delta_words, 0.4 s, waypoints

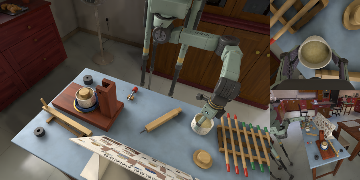R 350 667 396, 0 100 0, -78 0 -62, 89. Base. Camera 1518, 2 75 67, 100 -3 0

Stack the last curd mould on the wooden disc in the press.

R left 26 up 68 away 11 ccw 1 close 9
